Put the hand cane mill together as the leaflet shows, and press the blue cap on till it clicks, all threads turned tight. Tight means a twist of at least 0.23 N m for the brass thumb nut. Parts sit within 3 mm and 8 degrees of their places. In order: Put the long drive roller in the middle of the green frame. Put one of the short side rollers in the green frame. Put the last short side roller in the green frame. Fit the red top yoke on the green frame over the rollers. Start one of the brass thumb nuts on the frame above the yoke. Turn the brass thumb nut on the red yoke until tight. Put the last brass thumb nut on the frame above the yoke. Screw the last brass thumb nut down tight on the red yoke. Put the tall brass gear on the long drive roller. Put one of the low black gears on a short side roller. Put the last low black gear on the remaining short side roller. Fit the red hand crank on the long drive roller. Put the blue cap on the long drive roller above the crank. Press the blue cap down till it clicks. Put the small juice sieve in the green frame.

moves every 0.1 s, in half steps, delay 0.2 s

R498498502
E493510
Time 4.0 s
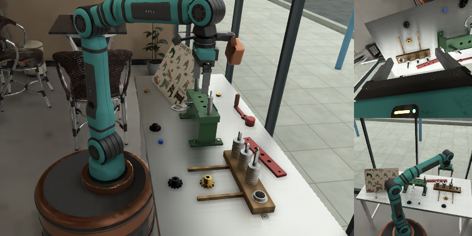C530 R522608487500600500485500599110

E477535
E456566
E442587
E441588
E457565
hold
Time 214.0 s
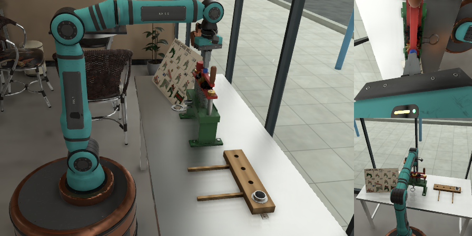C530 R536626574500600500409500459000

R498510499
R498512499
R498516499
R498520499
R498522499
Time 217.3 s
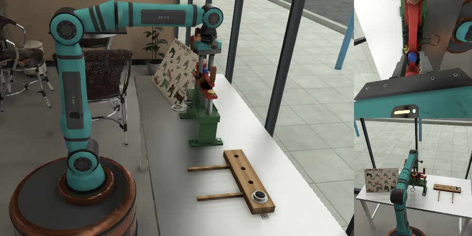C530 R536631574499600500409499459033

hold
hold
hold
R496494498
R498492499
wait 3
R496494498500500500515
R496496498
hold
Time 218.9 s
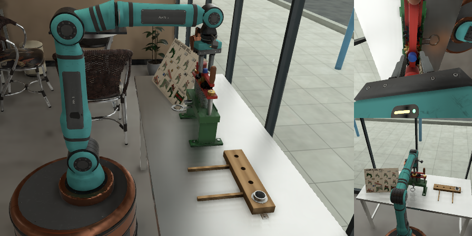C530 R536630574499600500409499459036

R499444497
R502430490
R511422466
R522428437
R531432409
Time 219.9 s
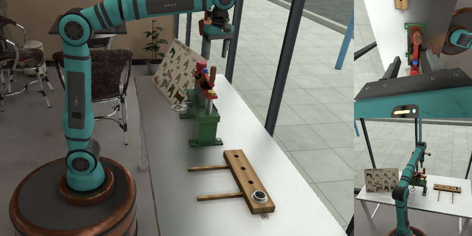C530 R543608553499600501409499458068

R536566387
R536574389
R536580391
R536580393
R534584397
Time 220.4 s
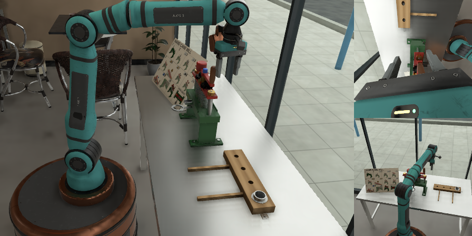C530 R552618528499600501409499458068

R534586397
R532588400
R533592403
R532592405
R532592405
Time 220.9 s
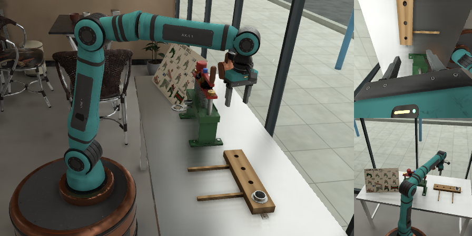C530 R560637506499600500409499458068

R531590404
R531590402
R531590404
R532592405
R532592405
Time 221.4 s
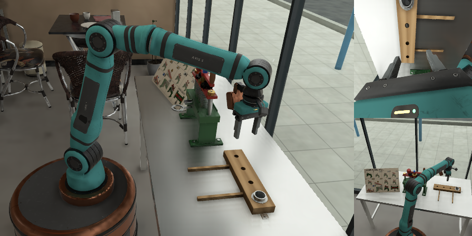C530 R567657485499600500409499458068

R532590405
R530586406
R529582412
R523572425
R519558438
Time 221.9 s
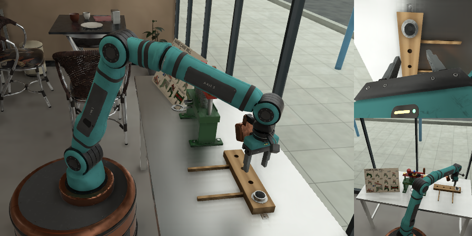C530 R574677464499600500409499459068

R513538457
R508524473
R504510486
hold
hold
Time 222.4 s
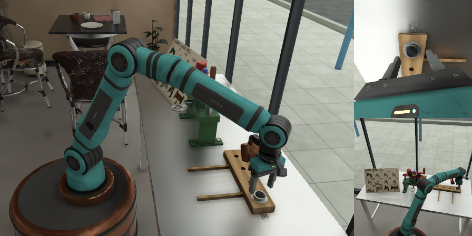C530 R578688453499600500409499458068

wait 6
R498496504
hold
hold
hold
hold
R498504504
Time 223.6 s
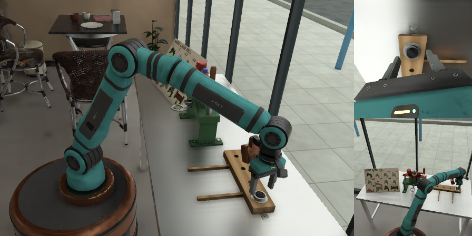C530 R579689453499600500409499458068

R500514504501500498500
R499528506
R500536504
R498534504499500497500
R499524502
hold
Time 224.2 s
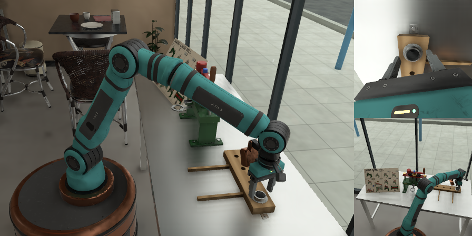C530 R579694453500600500409500458068

R499500502
hold
R497498501500500500462
R497496501
hold
hold
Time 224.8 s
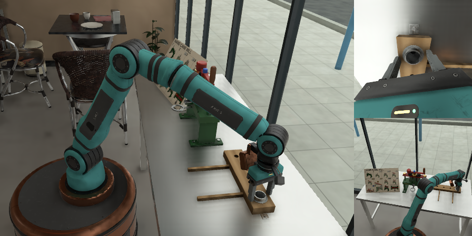C530 R579696454501600500409500458068

hold
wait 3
R499486502
R499474502
R499458502
R497448501
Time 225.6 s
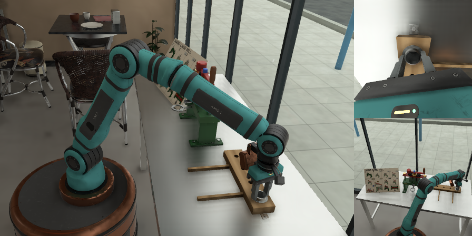C530 R579696454500600500409500458041

R496434505
R491424511500498500500
R478416534500494500500
R464416560500488500500
R450416583500484500500
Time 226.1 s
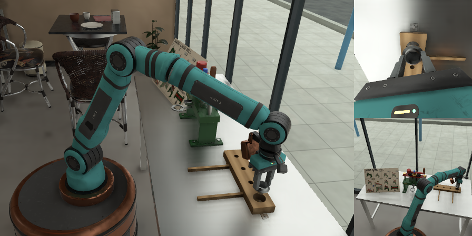C530 R578683454500600500409500458041

R443416593500482500500
R441416595500482500500
R439416597502482501500
R442416598502482501500
R441416597502482501500
